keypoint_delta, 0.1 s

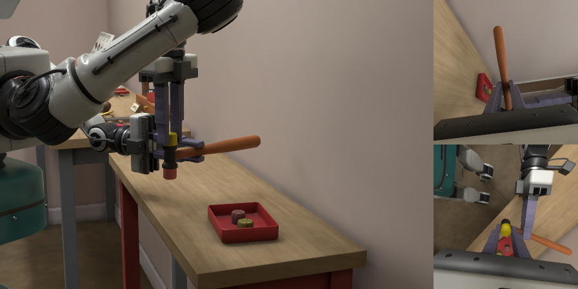R -97 276 1286, -1 100 1, 60 0 80, 29. L -43 316 1329, 85 1 -53, 0 -100 -1, 21. Base. Camera 442, 0 22 98, 100 0 0

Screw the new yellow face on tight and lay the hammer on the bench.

R500500499488500484513500517 L499500501501520499501478499
